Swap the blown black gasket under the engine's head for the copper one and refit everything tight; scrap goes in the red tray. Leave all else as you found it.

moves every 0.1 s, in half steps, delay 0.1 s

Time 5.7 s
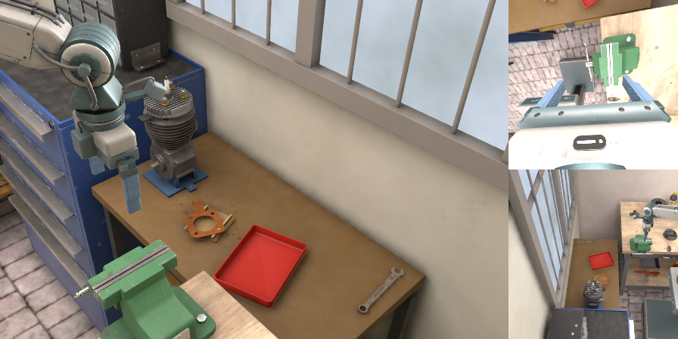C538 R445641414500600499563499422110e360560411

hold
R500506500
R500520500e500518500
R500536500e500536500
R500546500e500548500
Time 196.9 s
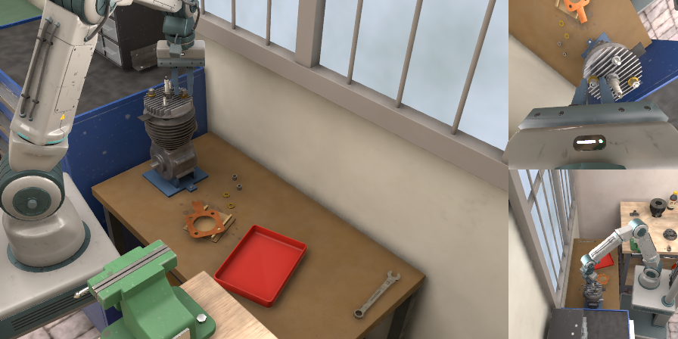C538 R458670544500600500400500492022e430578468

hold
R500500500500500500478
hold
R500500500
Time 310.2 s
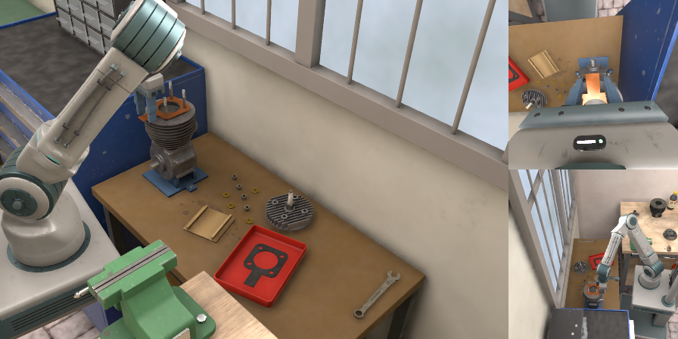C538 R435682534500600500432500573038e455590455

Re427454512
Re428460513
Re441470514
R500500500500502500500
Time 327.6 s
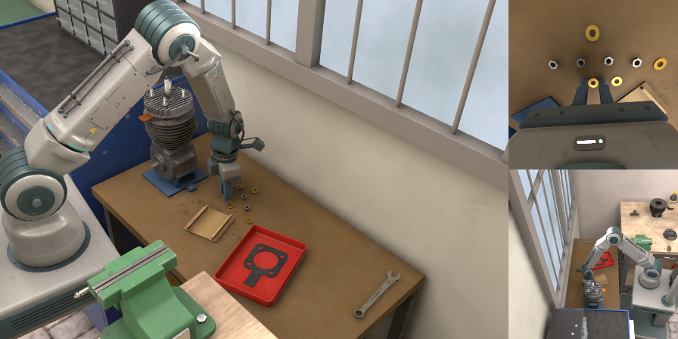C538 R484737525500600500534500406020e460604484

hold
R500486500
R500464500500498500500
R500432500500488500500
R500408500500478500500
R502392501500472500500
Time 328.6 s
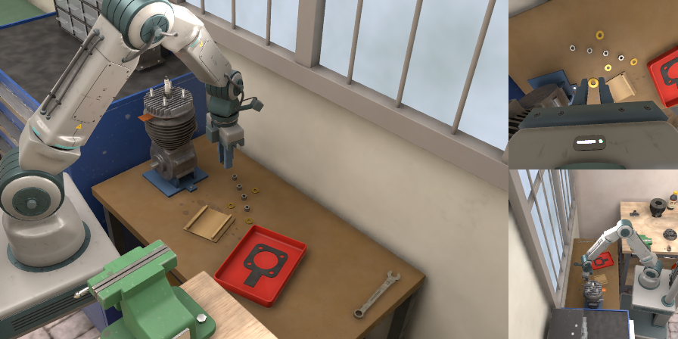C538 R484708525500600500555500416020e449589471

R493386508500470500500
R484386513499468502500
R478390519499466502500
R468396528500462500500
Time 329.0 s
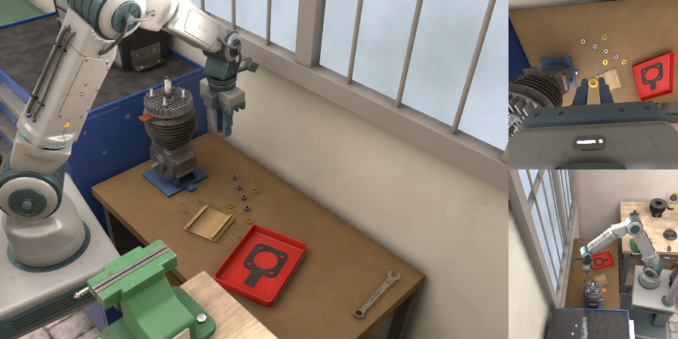C538 R482684526500600500571500430020e439581463

R458402537500460500500
R446416545500460500500
R437430553500460500500
R425446561500460500500
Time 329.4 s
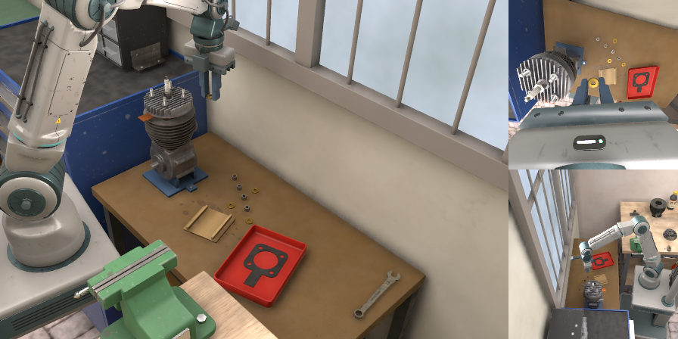C538 R476666532500600500586500449020e430577462

R418458567499460502500e496502520
R414474572499462502500e505508526
R417492569502466501500e511510532
R434528554500468500500e516514532
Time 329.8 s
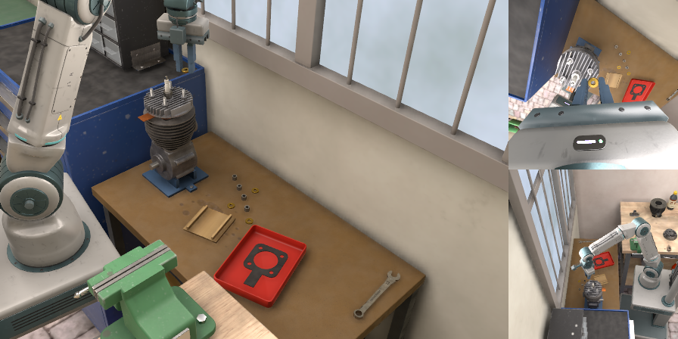C538 R458655546500600500598500478020e428577466

R458558535500470500500
R483564517499478502500
R494546504502488501500
R498522499
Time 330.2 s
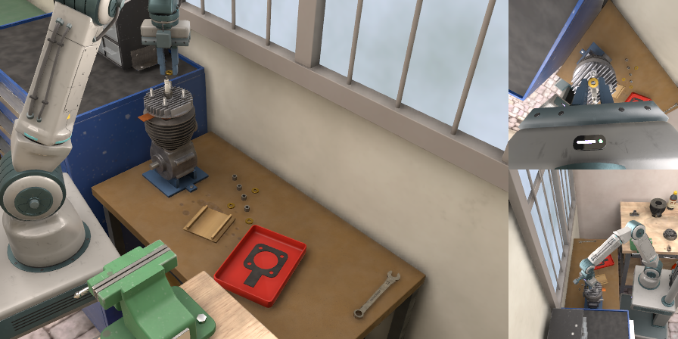C538 R448664555500600499600500499020e432580472

R501510498
R502504501500500500500
hold
hold
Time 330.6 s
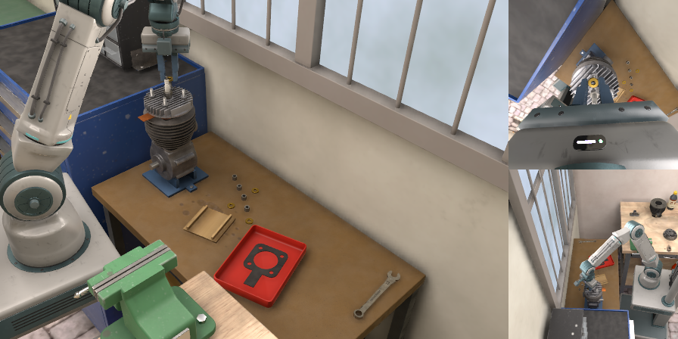C538 R448667555500600500600500500020e433580473

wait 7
R500502500
R502506501
R503508499
R501510498
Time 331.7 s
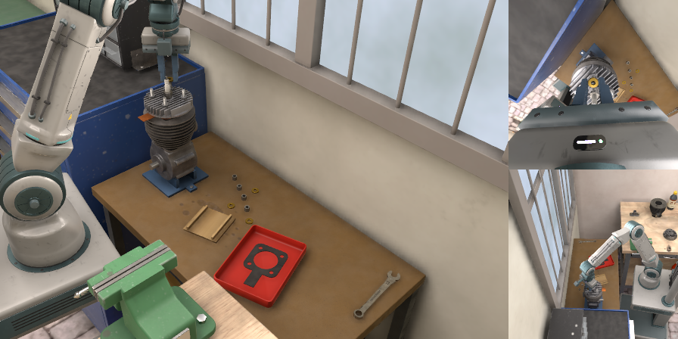C538 R448667555500600500600500501020e433581473

R498510499
R500512500
R500512500
R500512500
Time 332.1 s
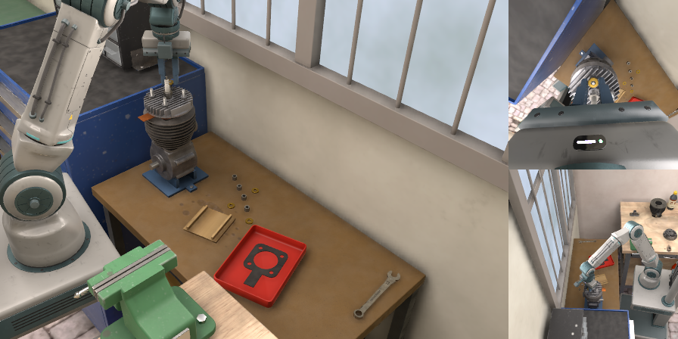C538 R448669555500600500600500501020e434581473

R498512499
R500512500
R500512500
R500510500
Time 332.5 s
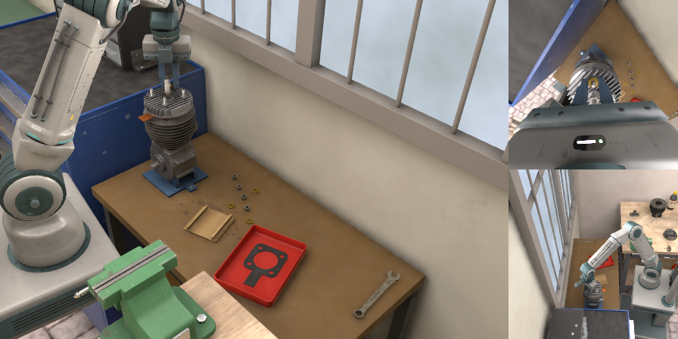C538 R448672555500600500600500501020e435581474

R500500500500500500497
hold
hold
hold
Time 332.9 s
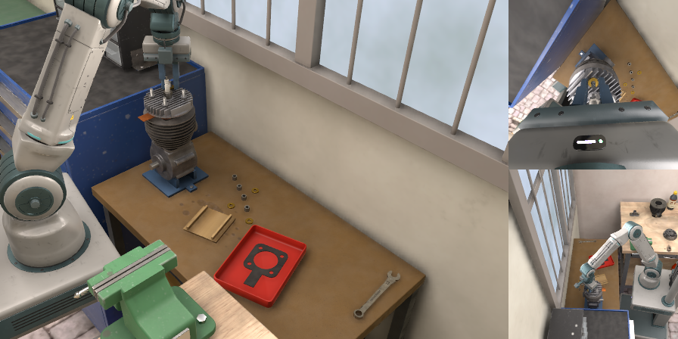C538 R448673555500600500600500501020e435582474

hold
hold
R500500500500500500510
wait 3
R501484498
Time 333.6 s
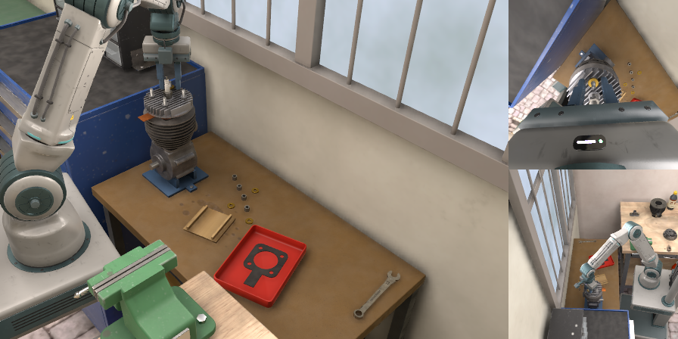C538 R448673555500600500600500501030e435582474

R501468498500498500500
R500446500500492500500
R504434500500486500496
R529434492500478500500
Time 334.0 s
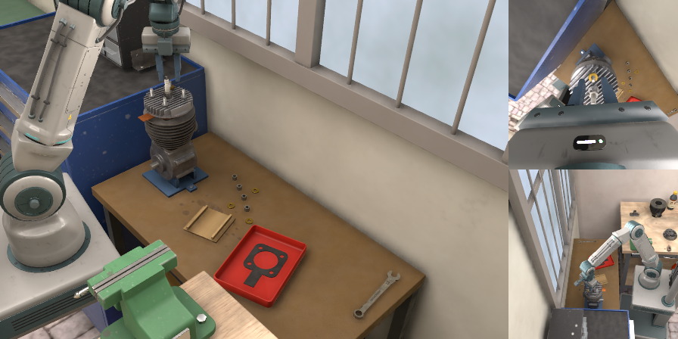C538 R448665555500600500600500504030e433580473

R559448482500470500500
R583476474499464502500
R595504471500464500500
R597528471500464500500
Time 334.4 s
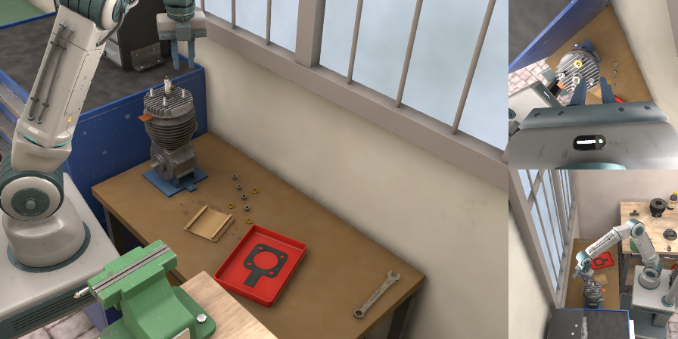C538 R461656551500600500597501525026e435580469

R590542473500462500500
R578556477500462500500e561534487
R568568479503462499500
R556582483503462499500
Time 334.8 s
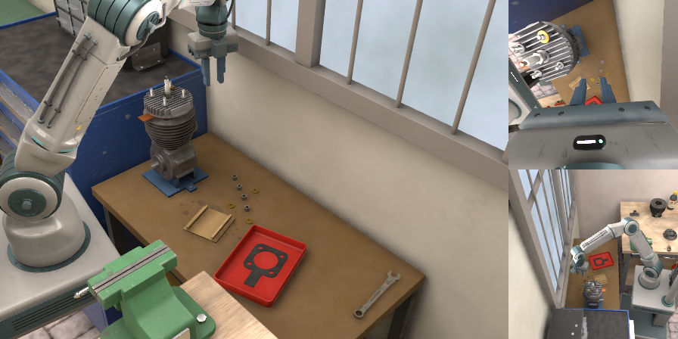C538 R478666546499600500587501550026e446586466

R546592486501464498500
R536600490501466498500
R527604491500468500500
R517606494500470500500
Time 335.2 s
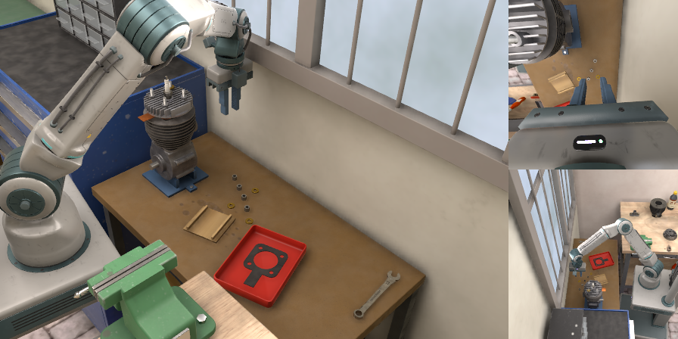C538 R487682543500600500573500568026e457594466

R510608497501470498500e545552511
R503608499501472498500e544554513
R501608498500472500500
R500606500500472500500
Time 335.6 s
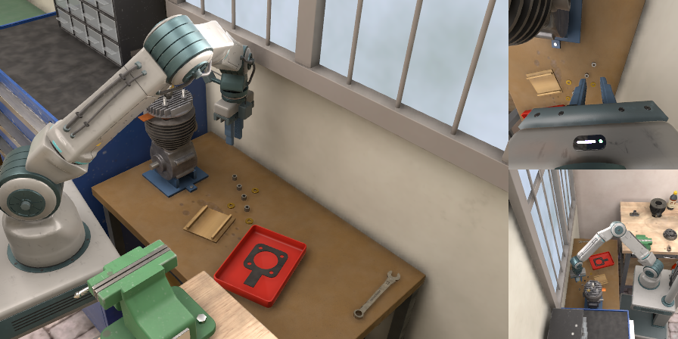C538 R489707542500600500555501583026e466605468

R500604500503472499500
R500586500503478499500
R500566500500486500500
R500540500500492500500
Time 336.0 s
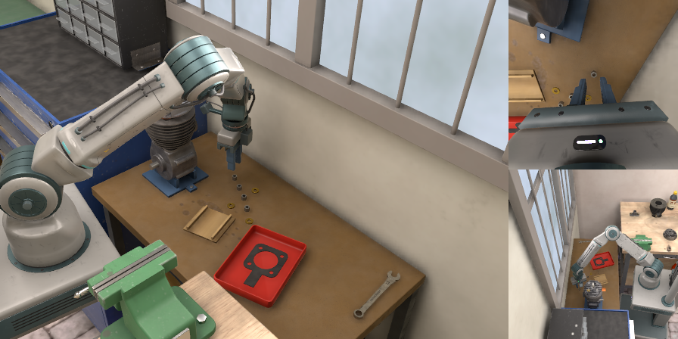C538 R489727542500600500539500592026e473616472

R500522500
R501510498
hold
hold
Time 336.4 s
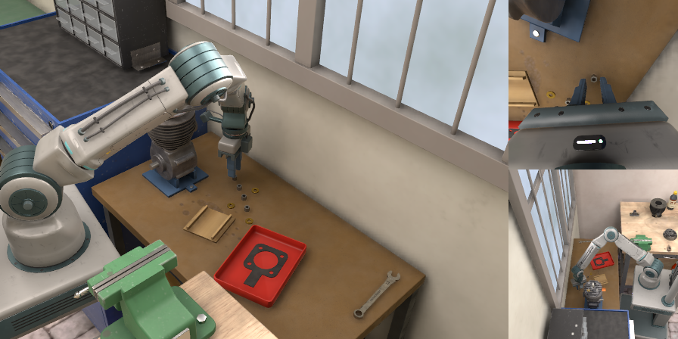C538 R489732542500600500537500593026e475619474

R500500500
hold
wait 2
R502510501500498500500
R503520499500496500500
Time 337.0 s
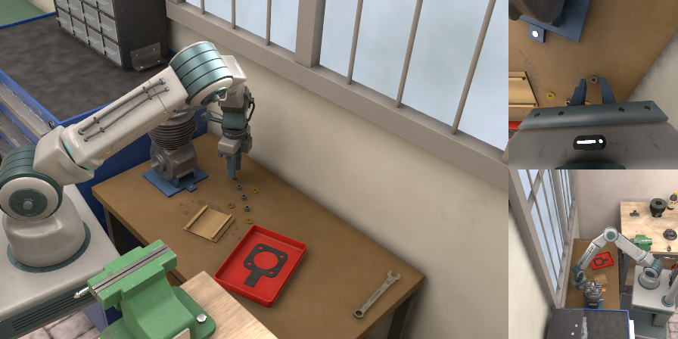C538 R489732542500600500537500593026e475619474

R503528499500496500500
R500524500
R499514502
hold
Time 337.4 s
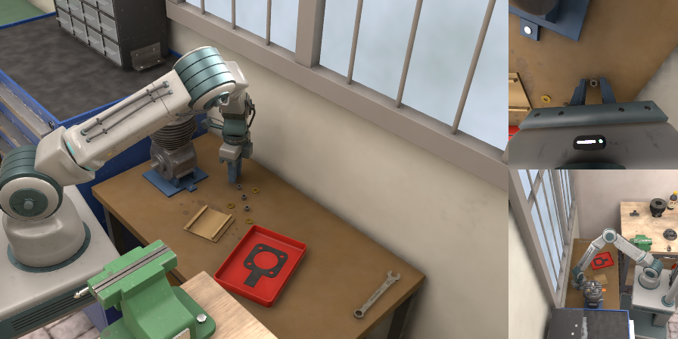C538 R489736542499600500535500594026e476622475

hold
R500500500500500500474
hold
hold
hold
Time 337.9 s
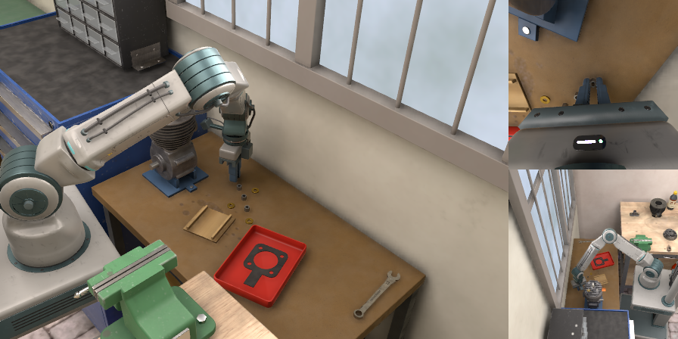C538 R489737542500600500535500594012e476623475

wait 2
R500484500
R500464500
R500436500e489466479
R500414500e483456472
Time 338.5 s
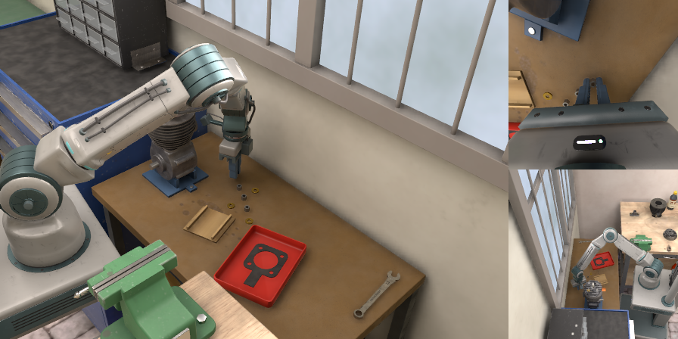C538 R489734542500600500535500594012e475621475

R501396498e476448469
R498388499e470446471
R498386499e470446473
R497388501e468450477
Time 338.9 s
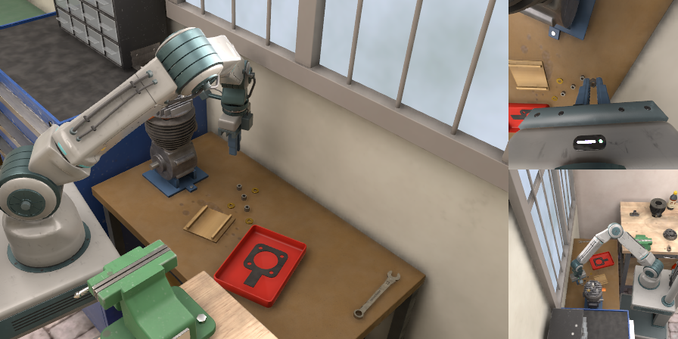C538 R489711542500600500535500594012e471610469

R492388503e465452480
R485390505e463454484
R474392507e460456487
R464396510500498500500e458458492
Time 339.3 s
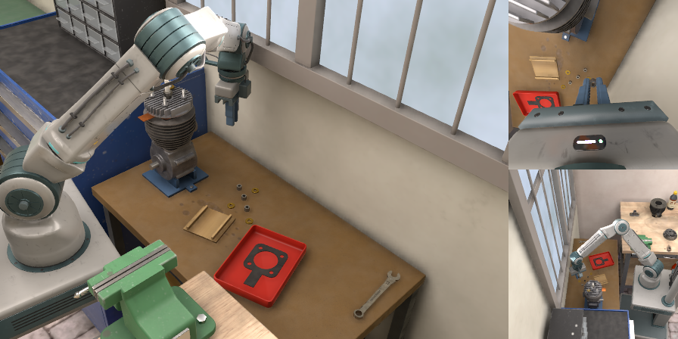C538 R487688543500600500535500593012e464600464

R454406514500494500500e458462497
R447418516500488500500e464468499
R444438517500462500500
R444452517500436500500
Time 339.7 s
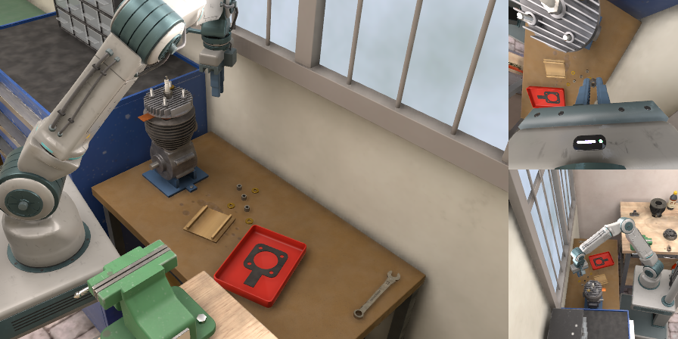C538 R477670546500600500529500596012e455592463

R440464517500422500500
R434470520500420500500
R427478521500418500500
R424486524500420500500
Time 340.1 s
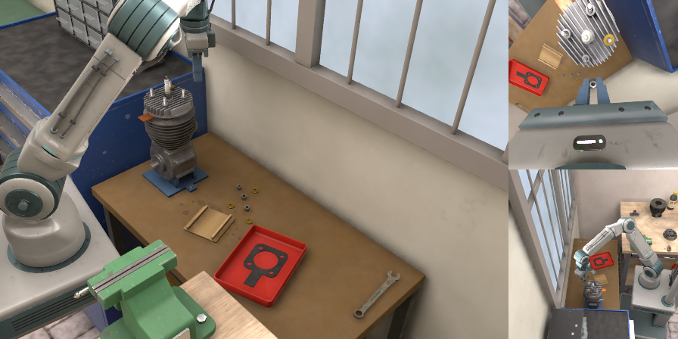C538 R465662550500600500475500597012e454591463

R422500523500424500500e514514518
R426510520500432500500
R452522513500456500500
R478526507
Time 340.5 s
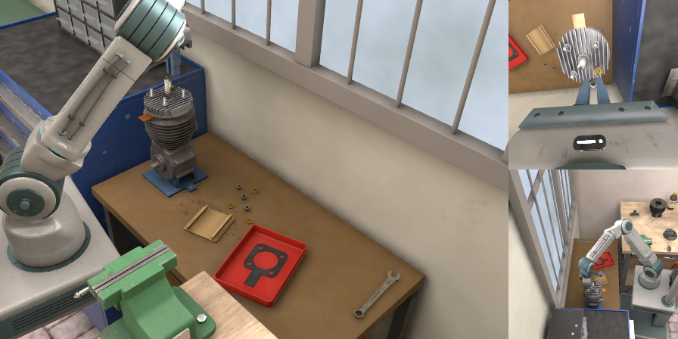C538 R450663554501600500431501572012e456593467

R495520502501498503500
R500510500
hold
hold
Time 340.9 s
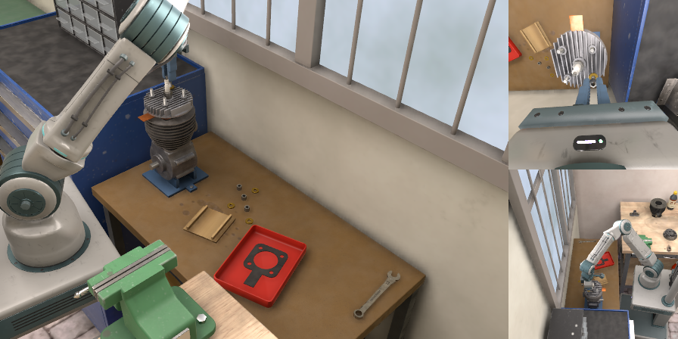C538 R448666555500600500429500570012e457595468

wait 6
R500502500
R500506500
R500508500
R502508501
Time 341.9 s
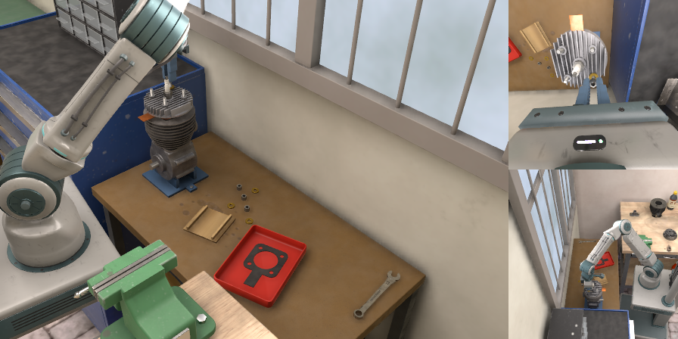C538 R448667555500600500429500570012e457595468

R500510500
R500512500
R500512500
R500512500
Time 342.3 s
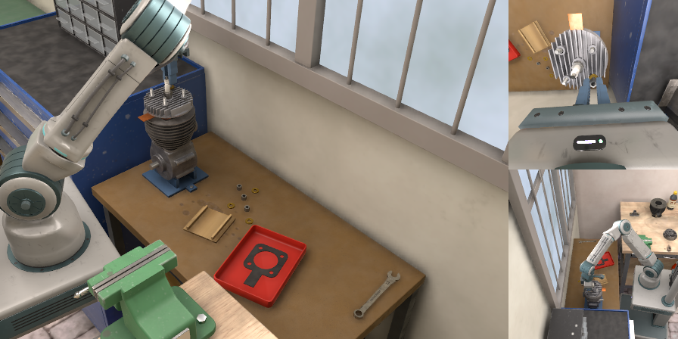C538 R448669555500600500429500570012e458595469

R500510500
R500500500
hold
hold
